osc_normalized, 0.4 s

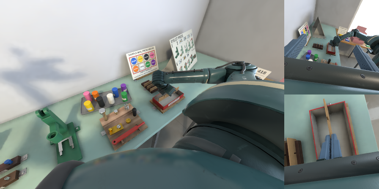R 364 -469 72, 0 -61 -79, -100 -1 0, 2. L 500 149 480, -2 -100 -7, -100 2 7, 110. Base. Head -36 45. Camera 95 -48 517, 57 -42 -70, -59 -81 0

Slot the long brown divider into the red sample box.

[0.001, 0.002, -0.055, -0.012, -0.003, 0.000, 1.00, 0.000, 0.000, 0.000, 0.000, 0.000, 0.000, -1.00, 0.000, 0.000, 0.000, 0.000, 0.000]
